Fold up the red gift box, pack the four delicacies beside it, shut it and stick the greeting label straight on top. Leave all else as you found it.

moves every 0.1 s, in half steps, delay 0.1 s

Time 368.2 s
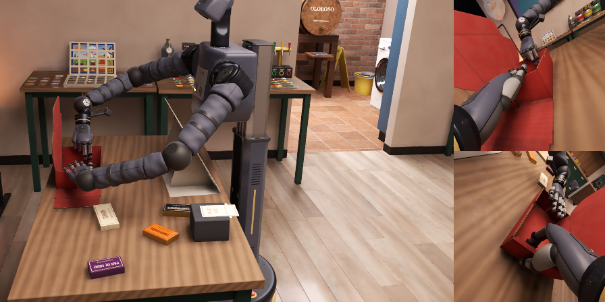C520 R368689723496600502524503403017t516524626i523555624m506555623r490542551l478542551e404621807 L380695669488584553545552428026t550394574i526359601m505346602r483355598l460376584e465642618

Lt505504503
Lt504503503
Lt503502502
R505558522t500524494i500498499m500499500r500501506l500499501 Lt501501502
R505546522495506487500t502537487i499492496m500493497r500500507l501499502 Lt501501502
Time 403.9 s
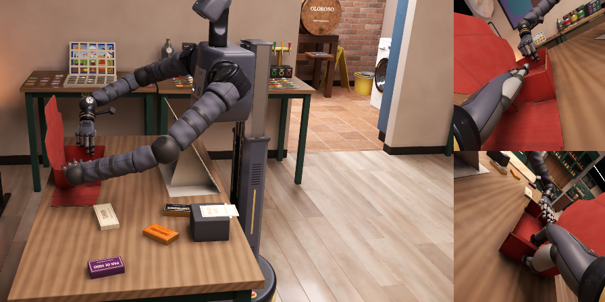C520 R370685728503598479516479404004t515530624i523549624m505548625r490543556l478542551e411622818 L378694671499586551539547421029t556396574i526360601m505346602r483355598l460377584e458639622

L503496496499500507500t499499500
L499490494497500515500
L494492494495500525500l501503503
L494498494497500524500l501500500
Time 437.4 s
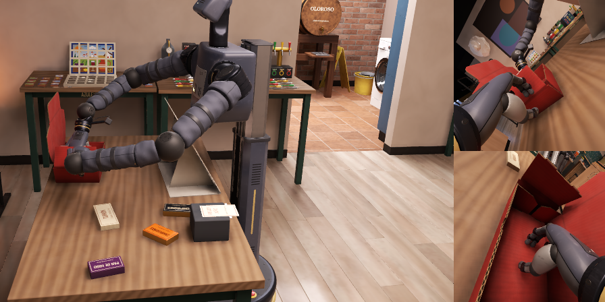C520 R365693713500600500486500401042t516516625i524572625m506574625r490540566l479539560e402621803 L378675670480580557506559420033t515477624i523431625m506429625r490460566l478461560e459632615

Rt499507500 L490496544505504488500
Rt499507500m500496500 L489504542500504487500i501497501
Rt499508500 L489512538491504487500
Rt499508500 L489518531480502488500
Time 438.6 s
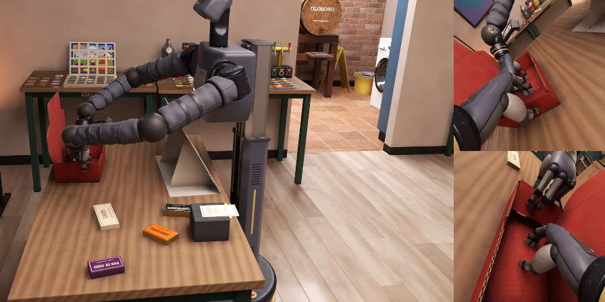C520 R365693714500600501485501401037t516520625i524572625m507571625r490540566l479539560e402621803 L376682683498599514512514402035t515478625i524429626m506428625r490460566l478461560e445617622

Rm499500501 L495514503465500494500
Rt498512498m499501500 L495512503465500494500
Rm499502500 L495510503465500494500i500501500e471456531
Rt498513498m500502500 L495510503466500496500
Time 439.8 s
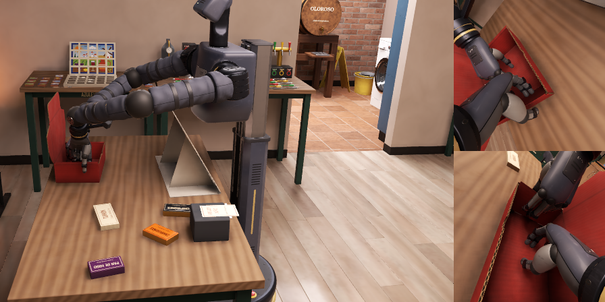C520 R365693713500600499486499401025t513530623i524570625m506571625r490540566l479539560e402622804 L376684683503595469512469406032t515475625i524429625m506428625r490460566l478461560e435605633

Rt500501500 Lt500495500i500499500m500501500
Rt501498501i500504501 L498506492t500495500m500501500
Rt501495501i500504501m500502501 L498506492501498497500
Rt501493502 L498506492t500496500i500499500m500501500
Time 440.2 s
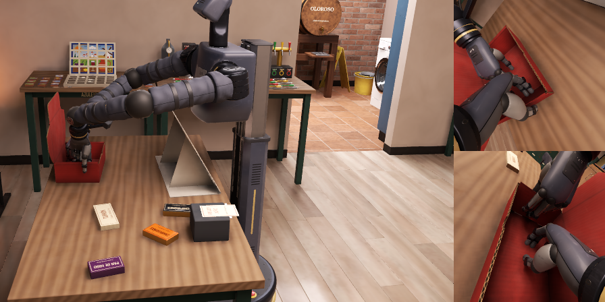C520 R365693713500600498486498401023t513533622i524570624m506571624r490540566l479539560e402622804 L376684683503595469512469406027t515469625i524428625m506427626r490460566l478461560e435605632

Rt502491502i500505501 Lt500496500
Rt502489503i500506502m500503502 Lt500496500
Rt503487503 Lt500500499m500502499
Rt503485503i500507502m500504502 Lt500494498i500503500m500505499r500500499l500500499
R504532507t503484503i500508502 L498508496r500499498l501500498
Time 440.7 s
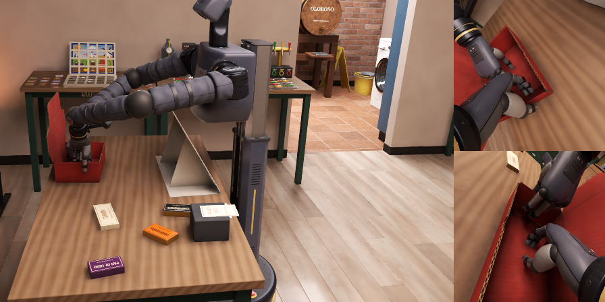C520 R365693713500600498486498401024t514531623i523569625m506570625r490540566l479539560e402622804 L376684682504595469513469406026t515467624i524426625m506425626r490460566l478461560e435605632

Rt503483503m501505502 Lr500500497
Rt503483502i500508501 Lt500494498r500500498
Rt503484502i500508501 Lt501493498i499503500m500506499r500500498l500500499
Rt503485502 Lt501492497i499504499m500506498l500500499
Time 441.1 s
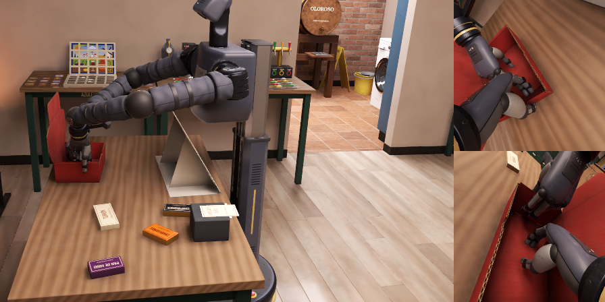C520 R365693713500600498486498401034t515524624i523572626m507572626r490540566l479539560e402622804 L376684682504595469513469406024t515465624i524427625m506426626r490460564l479461558e435605632

Rm500504501 Lt501492497i499505499m500507498r500499498
Ri500504500 Lt501491497l500500499
Ri501502500 Lt501490497i500505499m500508498
Rt502493501i501500500m499502500 Lt501489497i500506499r500500499l500499499
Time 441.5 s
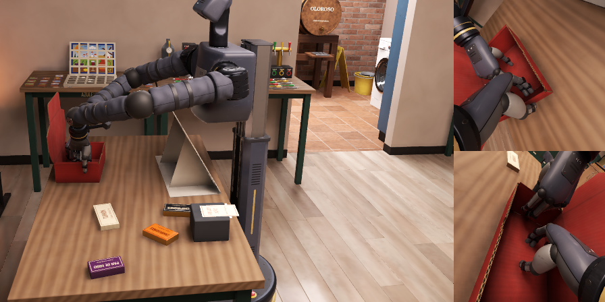C520 R365693713500600499486499401043t516517625i523577626m507574626r490540566l479539560e402621803 L376684682504595469513469406022t515464623i523428625m507426625r490459562l479461556e435605632

Rt502495501i501499500m499501500 Lt501488496m499509498
Rt501497501i500498500
Rt501499500i500497499 Lt502486495i499507498m499509497r500500499l501500499
Rt501501500i500496499m500499500
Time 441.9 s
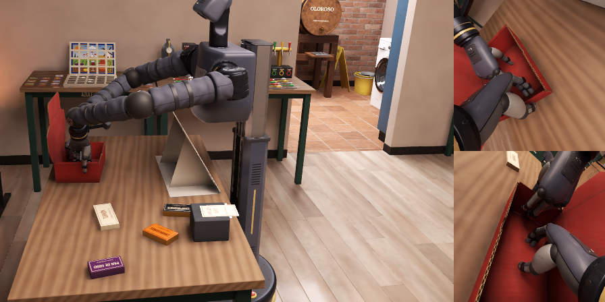C520 R364693713500600500486500401046t516515626i524576626m506574626r490540566l479539560e402621803 L376684682504595469513469406020t515463623i524429625m506428625r490459561l478460556e435605632

Rt501502500i500496499 Lt502484494i499507498m500510497
Rt500504500m501498500
Rt500505500 L496504500502500499500t503482493i499507499m500510497r500499499l500500499
Rt500506500m501497500 L495504498514502501500t503482493i499507499
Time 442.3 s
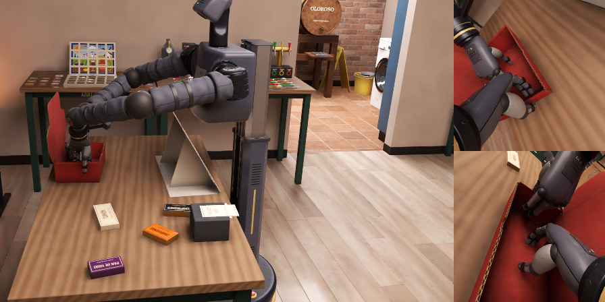C520 R365693713500600500486500401043t516515625i524572625m506574626r490540566l479539560e402621803 L376684682504595470513469406018t515463623i523431624m506429625r490459561l479460555e435605632

Rt500507500m500497500 L491504496527502504500t503480492i499508498m500510496r500499498l500499499
Rt500508499 L491504496531500504500t503479492i500508498m500510497l500499498
Rt500509499m500497500 L492506498534500504500t502479491i500509498r499499498
Rt500510499 L494506501536500503500t502478491m499509497r499499498
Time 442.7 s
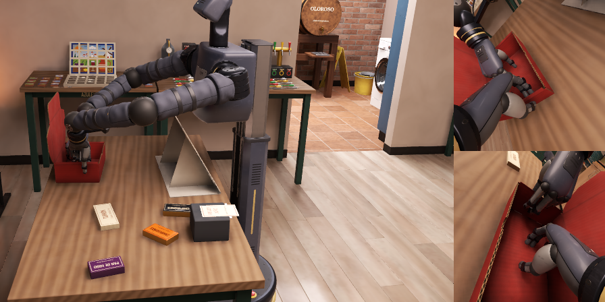C520 R365693713500600501486501401041t515516625i524572625m506573625r490540566l479539560e402621803 L376684681502599488512488401014t516461623i523432624m507432624r490458559l478459553e441612625

Rt500511499m500497500 L494508501536500503500t501479491l500500499
Rt500512499 L495512503534500504500r500499498
Rt500513499i500500501 L494516506532500505500t501480491m500507498l500499499e520540496
L493516508522500502500t501481492
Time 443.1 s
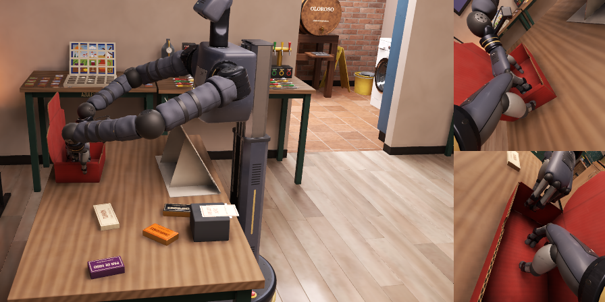C520 R365693713500600501486501401040t515517625i524572625m506571625r490540566l479539560e402621803 L376684681498599514513514402012t516460622i524434624m506433624r490457557l478459552e446620622

Rt501514498 Lt500481492
Rt501515498m500501500 Lt501481492m500507497
Rt501516497 L494514510502500499500
Rm500502500
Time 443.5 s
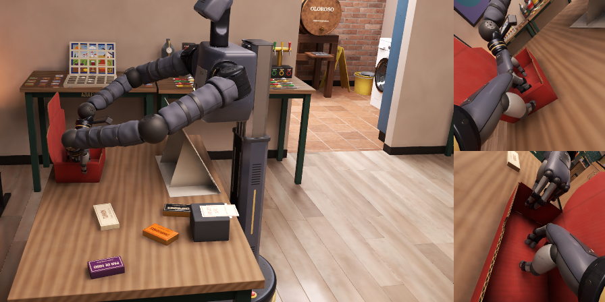C520 R365693713500600500486500401036t515521624i524572626m506571625r490540566l479539560e402621804 L376684681497598519512520403012t517461622i524434624m506434624r490456556l478458551e447621621

Rm500501500
hold
Rt500499501
Rt500491502i500504501m500502501
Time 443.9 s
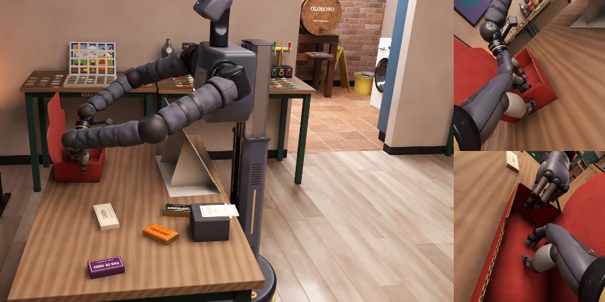C520 R365693713500600497486497401022t516533622i523569625m506570625r490540566l479539560e402622804 L376684681497598520512520403012t517460622i524434624m506434624r490456556l478458551e447621621

Rt500489502
Rt499487502i501505501m500503501
Rt499485503 L494518506495500498500
Rt499484503i501506501 L494524501489500497500
Rt500484502m500503501 L496530500486500496500
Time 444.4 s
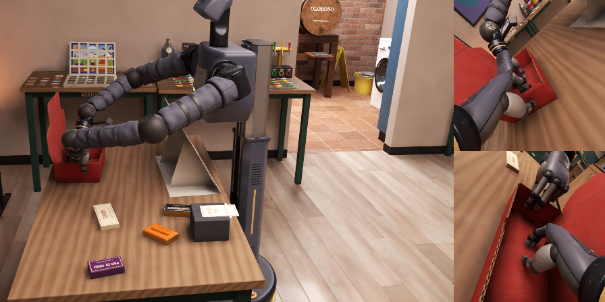C520 R365693713500600498485498401026t515530623i523570625m506571625r490540566l479539560e402622804 L376684681497599517512517402011t517460622i524434624m506434624r490456556l478458551e446620621

Rt500483502i501506501m500503501 L496536500488498495500
Rt500482502 L496540500491498496500
Rt500483502 L495544498493500495500
Ri501504501 L495546498493500495500
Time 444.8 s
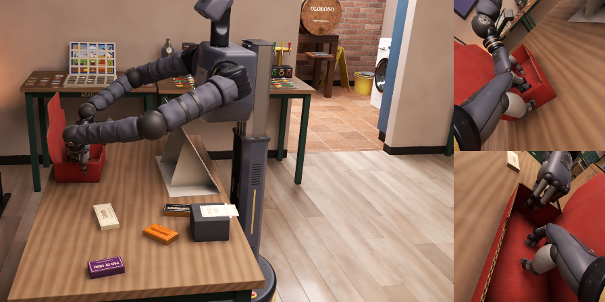C520 R365693713499600499485499401035t515523623i524572625m506573625r490540566l479539560e402622804 L376684681496599510512510401010t517459622i524434624m507434624r490456555l478458551e445618622

Rt501486502 L496548497
Rm501501501 L496548497496498493500i499505499
Rt501490502 L496548497
Rt501492501i500501500m501499500
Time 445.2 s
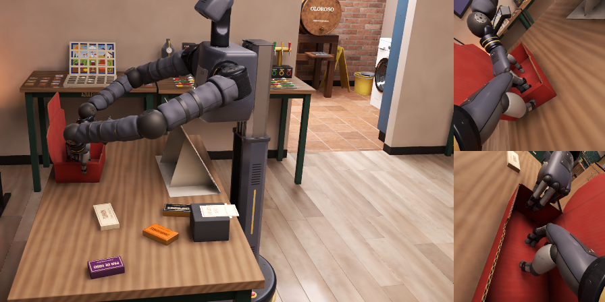C520 R365693713499600500486499401043t515516625i524574626m506574626r490540566l479539560e402622803 L376685681495600507512508401009t517459622i524435624m507435623r490456555l478458551e445618622

Rt501495501
Rt501497501i500499500m500499500
Rt501499500i500498500
Rt501500500m499499500
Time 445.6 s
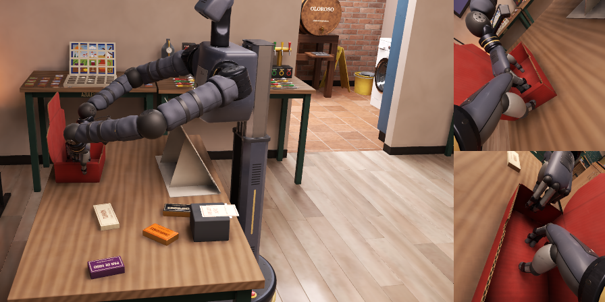C520 R366693713499600500486500401044t514515626i524575626m507573626r490540566l479539560e402621803 L376685681495600507512508401009t517459622i524435624m507435623r490456555l478458551e445618622

Rt502501500i499497500
Rt502503500
Rt502504500i499496500
Rt502505499i499495499 Lt501478490i499507498m499507498
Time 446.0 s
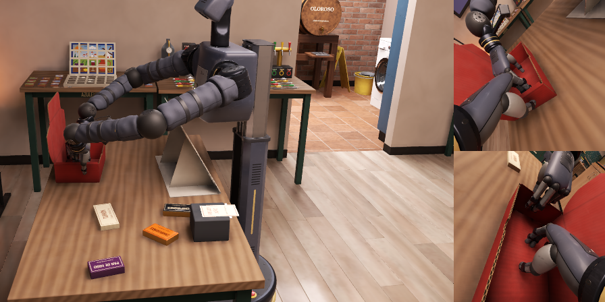C520 R366693713499600500486500401043t514515625i524575626m506572626r490540566l479539560e402622803 L376685681495600507512508401009t517459622i523436624m507436623r490456555l478458551e445618622

Rt502506500 L498548496495498491500t503470483i498512496m499511495
Rt503507500i499494499 L499546498493498490500t503469483m499512495
Rt503508499i500495499 L499546498492498489500t503467482i498513495m499513494
Rt503509499i501500500m500499499 L502546499492498489500
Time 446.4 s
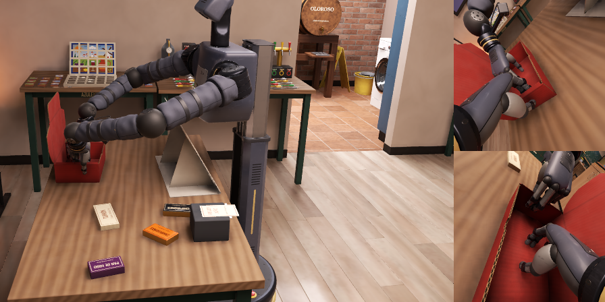C520 R366693714499600500486500401040t514517625i523570625m506573626r490540566l479539560e402621803 L376685681495600504512504401006t517458622i523437624m506437623r490456555l478458551e444617622

Ri501502500 L502546499492498489500
Rt502510500 L500546500491500491500m500512495
Rt502510499i500502500 L500546500491500491500
Rt502511499i500502500 L502546499491498491500
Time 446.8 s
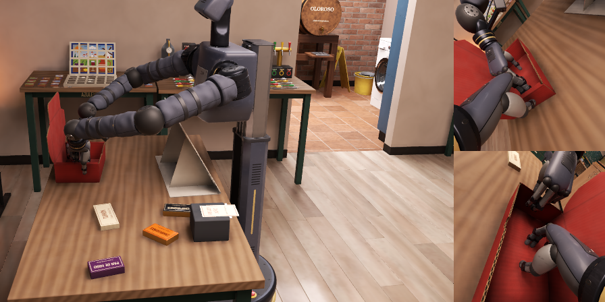C520 R365693714500600501486501401038t515518625i524570625m506572625r490540566l479539560e402621803 L376685680496600497512497401004t517457622i523438623m506438623r490457554l478458551e442615624

R499534498i500502501
Rt502511499 Li499511496
Rt502512499i499502501m500500501
L500546500
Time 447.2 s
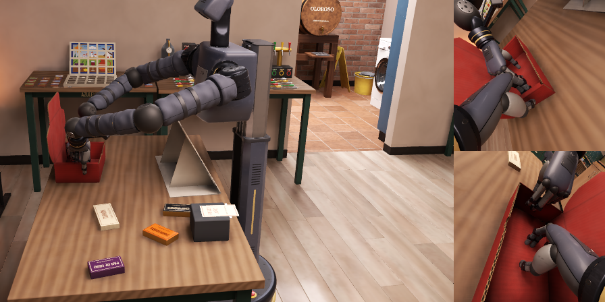C520 R366693714500600500486500401038t515519625i523571625m506572625r490540566l479539560e402621803 L376685680497600494513494401003t517457622i523439623m506439623r490457554l478458551e442614624

Rt502513499i499503501
R497534499i500503501
Rt502514498i500503501
Rt502514498
Rt502515498
Rt502513498
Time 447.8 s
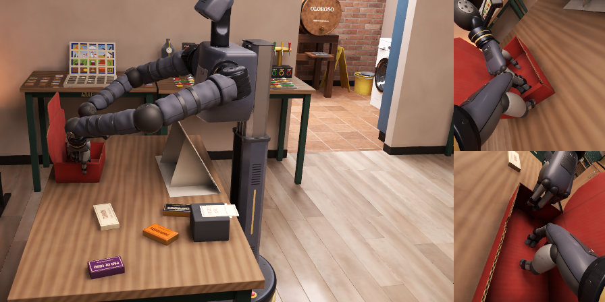C520 R365693714500600500486500401032t516524624i523571626m506571625r490540566l479539560e402621804 L376685680497600494513494401003t517457622i523439623m506439623r490457554l478458551e442614624

Ri501504500 Lt503471484i498509497m499509496
Rt501507498 L502544499495500491500t502473486i498508498m499508497
Rt501504499m500501500 L503544496493498490500t502476488i499507498m499507497
Rt500501500i501505501m500502500 L503544496493498490500t502477489i499506498m500506497
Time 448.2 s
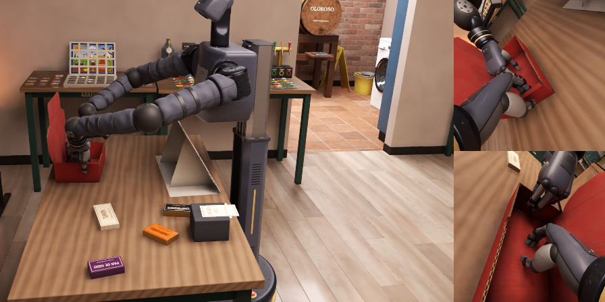C520 R365693714500600499486499401025t517531623i523570625m506570625r490540566l479539560e402622804 L376685680498600492513492401004t517457622i523438624m506439623r490457554l478458551e442613624

Rt500499500i501506501 L504544495491500491500t502478490e491502514
Rt499496501 L503548494488500491500t502479490i499505498m500505498
Rt499494502m500502501 L502550492488498491500t502480490
Rt498493502i501507502 L502552492491498491500t502480491
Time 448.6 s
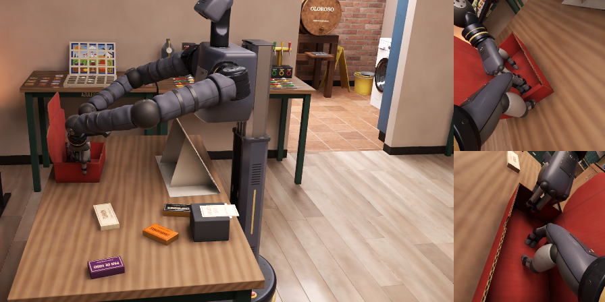C520 R365693714500600498486498401025t517531623i524570625m506571625r490540566l479539560e402622804 L376685680499599485513485402004t517457622i522438623m506438622r490457553l478458551e440610626

Rt498491502m500503501 L504554491i500504499
Rt498489502 L503556489m500504499
Rt498487502i501508501 L503556489
Rt497486502m500502501 L504556486
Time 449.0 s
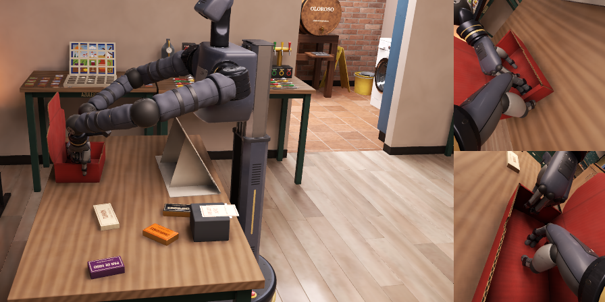C520 R365693714500600498486498401026t516530623i523570625m506572625r490540566l479539560e402622804 L376686681498599483513484402005t517459623i523439623m506439622r490457553l478458551e439611627

Rt497484502i501509501
Rt497483502
Rt497482502i501508501 Lt502479490
Rt497483502i501506501
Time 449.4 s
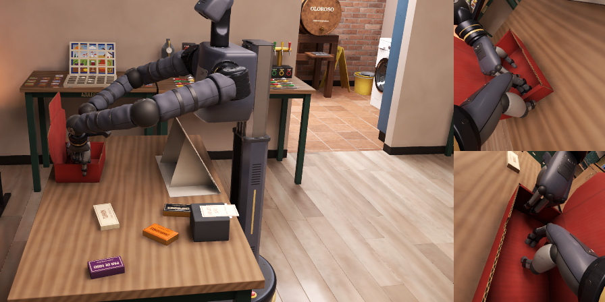C520 R365693713499600498486498401033t515525623i524574625m506573625r490540566l479539560e402622804 L376687681498599483513483402005t516459623i523439623m506439622r490457553l478458551e439611627

Rt498484502
Rt498485502i500503501m501501501
Ri500502501
Rt499485501i499503500m500502500 Lt501484493i500502499m500502499r500500502
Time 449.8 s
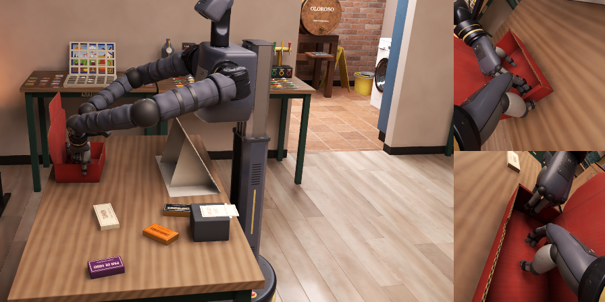C520 R365693713499600499486499401042t514518625i524577626m507573626r490540566l479539560e402622803 L376687681498599483513483402005t516459623i523439623m506439622r490457553l478458551e439611627

R498534505i499502500 L504550486t500495498i500501500m500501500r500500501
R498532505t500489500m500503500 L504548486t500501500i500499500m500499500r500500501
R498526505t501492500i500500499m500500499 L504542486t500502500i500498500m500498500r500500501
R499516507t502508499i500495499m500496499l500500499 L506532486t500502499i500496500m500496500r500500501
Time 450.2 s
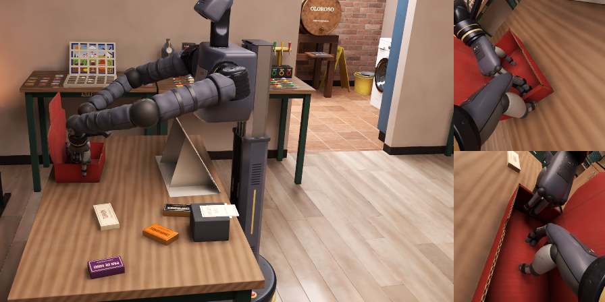C520 R365693713500600500486500401051t513511625i524578626m507576626r490540566l479539560e402622803 L376687681499599483512483402010t516463623i523438623m506438622r490458551l478458551e439611627

R498494505t503526496i499486498m499489497r500500497l500500498 L505512488503498494500t500502500i500495501m500495501
R498470501t504540489i498480496m499483495l501500497 L504490491508498493500t500513501i500491502m500492502r500501505l501502503
R498442496t501499500i500502500m500504501r500500501l500500501e496470514 L503464496510498497500t499516501i501493502m500494503r500502509l500501503
R501430497e492462511 L501442502509498500500t499512501i501497501m500496502r500502511l500501504
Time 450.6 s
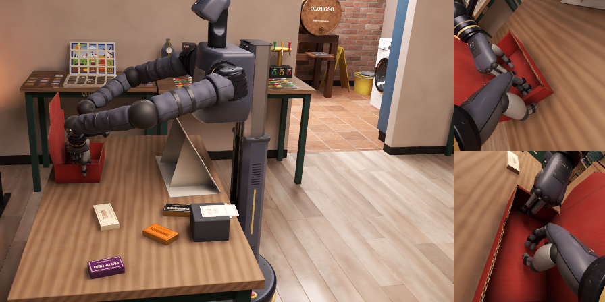C520 R365686714501600500486500401007t516541620i522563623m506563622r490540564l479539558e402618806 L376684680501599486513486402028t516473624i523430625m506431624r490459556l478459553e440610624

R503432501l500500502 L504436503507496501500i501499500m500498501r500501506
R502440504 L505442493508494502500r500500506l501502504e512472471
R502456499 L512452471510482506500i500499500e534470445
R503470496 L524462448512468509500i500499501m500499501r500500502l501501503e561472419
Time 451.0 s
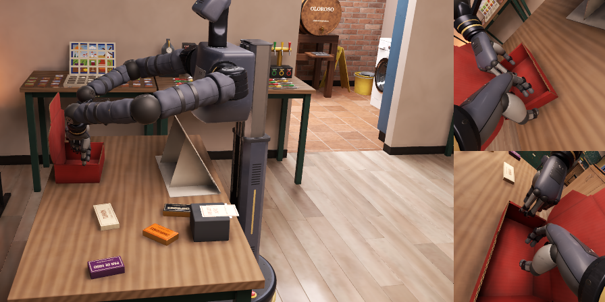C520 R365673714500600500486500401040t515519624i524574625m506575625r490540566l479539560e401612808 L377671678499600492520493402035t515479624i524429625m506429625r490460565l478461558e444603616

R507482496 L536468433513458516500r500500501
R508488498 L540470426514454517500
R508492498 L539470425515452519500l500500501
R510492497 L534466425515452519500
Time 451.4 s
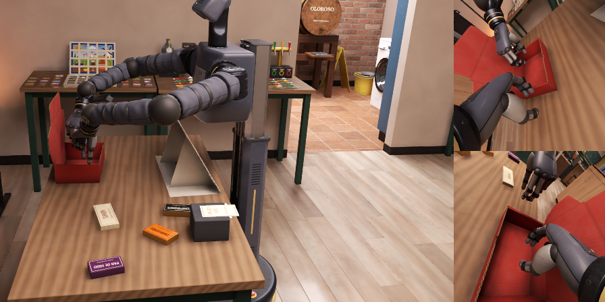C520 R367670713500600500486500401041t515519624i524574625m506575625r490540566l479539560e401610809 L385664663487599501551507415036t515479624i524428626m506428626r490460565l479461559e464598597

R512488496 L532462424515452519500
R512486496 L528456426516450517500e595478458
R516484496 L518446429518450513500e583478469
R516482496 L508438430518450508500e574488478
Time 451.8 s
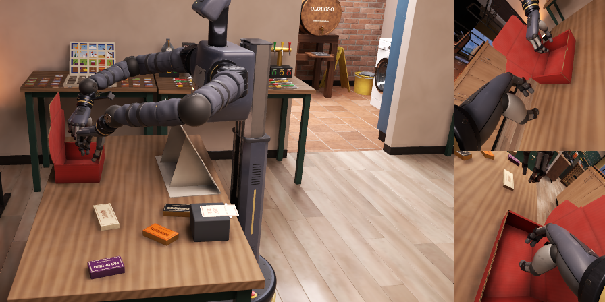C520 R370666712500600500486500401041t515519624i524574625m506575625r490540566l479539560e401609809 L390653646473596505577525441036t515479624i524428626m506428626r490460565l479461560e486593587

R514482497 L497432431520450499500
R513480495 L489426433520450491500
R514486497 L489432438520452487500
R510488497 L489436442520452482500
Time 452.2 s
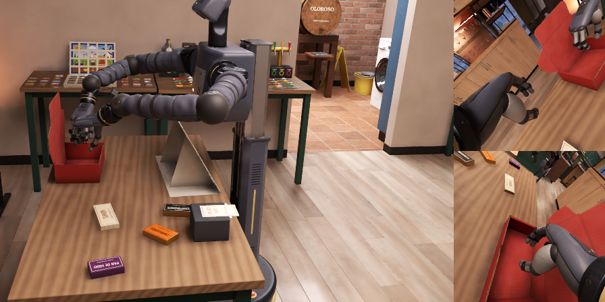C520 R373662712501600500486500401041t515519624i524574625m506575625r490540566l479539560e401608810 L389638632475596510594527477036t515479624i524428626m506428626r490460565l479461560e495591585

R510490497 L491438446520452482500
R508492498 L494446451518456483500
R504494500 L497468470510472490500
hold
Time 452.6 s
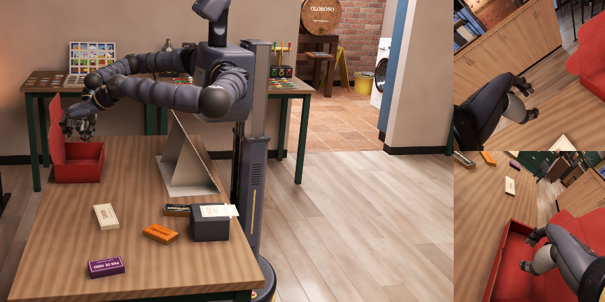C520 R374660711501600500486500401041t515519624i524574625m506575625r490540566l479539560e401607810 L388627622482597516598517510036t515479624i524428626m506428626r490460565l479461560e495587585

hold
R500502500
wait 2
L503500501
L504498500
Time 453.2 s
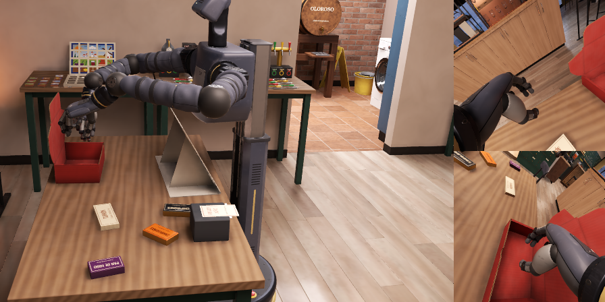C520 R374660711501600500486500401041t515519624i524574625m506575625r490540566l479539560e401607810 L388627622482597515598517510036t515479624i524428626m506428626r490460565l479461560e495587585

L506496499
hold
hold
hold
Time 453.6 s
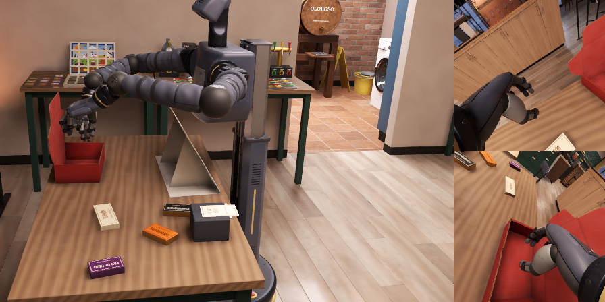C520 R374660711501600500486500401041t515519624i524574625m506575625r490540566l479539560e401607810 L389626622482597515598517510036t515479624i524428626m506428626r490460565l479461560e496587585

B500500502
B498500513
L501500502 B494500530
R503498496 L504500498 B491500547
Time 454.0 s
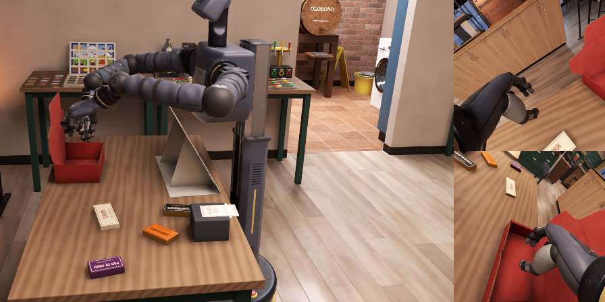C520 R376661706501600500490500401041t515519624i524574625m506575625r490540566l479539560e398607806 L393627618481597514598517514036t515479624i524428626m506428626r490460565l479461560e502587585

L507498496 B489499558
B487499564
R502500499 L502500499 B487499562
B489499556
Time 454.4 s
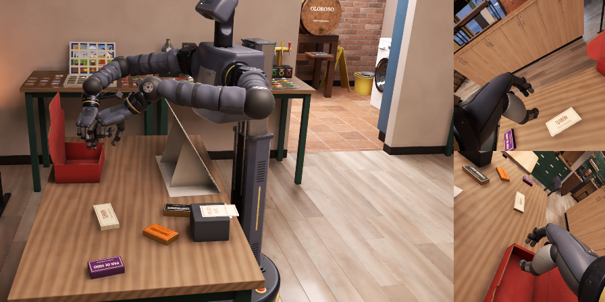C520 R387660684501600500509500400041t515519624i524574625m506575625r490540566l479539560e390607787 L421626601479597511593517532036t515479624i524428626m506428626r490460565l479461560e533587588

B492500545
R496502502 B494500529
B497500512
R496502505 L495500503
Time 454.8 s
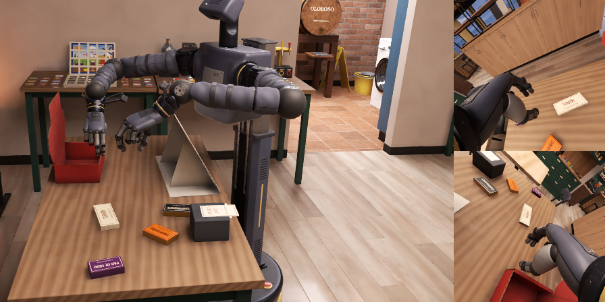C520 R394660673500600500518500402041t515519624i524574625m506575625r490540566l479539560e387607776 L436626594477597509590517540036t515479624i524428626m506428626r490460565l479461560e549587593

hold
hold
hold
hold
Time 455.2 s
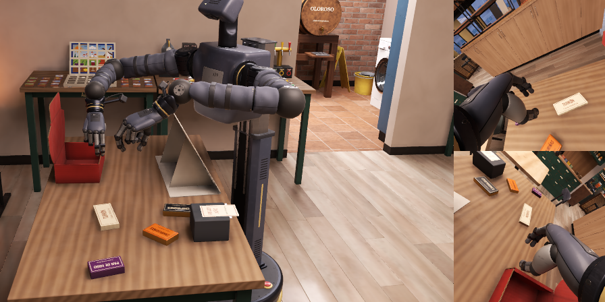C520 R393661674501600500518500402041t515519624i524574625m506575625r490540566l479539560e387607777 L435626594478597509590517540036t515479624i524428626m506428626r490460565l479461560e548587592

hold
hold
L497512481505480504500t500504500i500496500m500496500
L494524460511458508500t500512500i500488500m500488500
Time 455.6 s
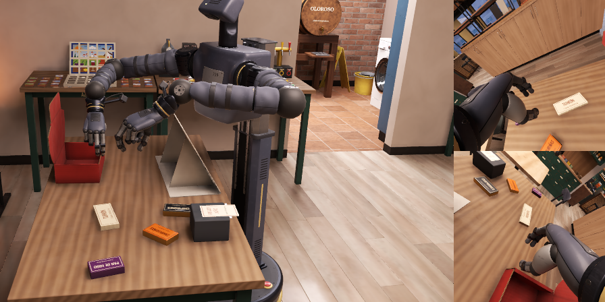C520 R393661674501600500518500402041t515519624i524574625m506575625r490540566l479539560e387607777 L435627593476597509587518546037t515479624i524427626m506427626r490460565l479461560e548587592

L495530448513450507500t500520500i500480500m500480500
L493532445511450508500t500525500i500475500m500475500
L492540443510450506500t500521499m500480499
L490544439510450506500m500488499
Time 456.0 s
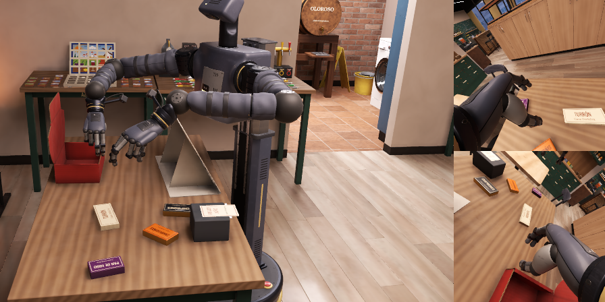C520 R394661674501600500518500402041t515519624i524574625m506575625r490540566l479539560e387607777 L433635581468595507563516576091t515506625i524400626m506401626r490460565l479461560e545591592

L491550432510450506500i500497499
L491558428510450506500e458518498
L491564425509450504500
L491566425509450504500
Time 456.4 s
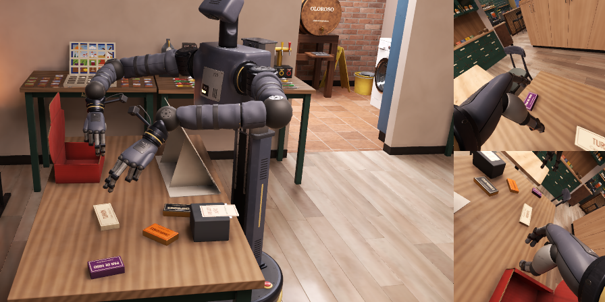C520 R394661674501600500518500402041t515519624i524574625m506575625r490540566l479539560e387607777 L431647565463593501530511595096t515510624i524397625m506396625r490460565l479461560e537596591

L491570428511450503500
L490572431509450504500
L489574433507450505500
L489574438506450506500e425532517
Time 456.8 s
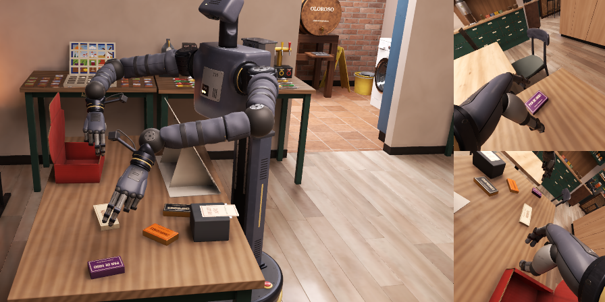C520 R393661674500600500518500402041t515519624i524574625m506575625r490540566l479539560e387607777 L428663549461592494492504600096t515510624i524397625m506396625r490460565l479461560e523604593

L488572445505448504500
L488564452503452505500
L492540473502470504500
hold
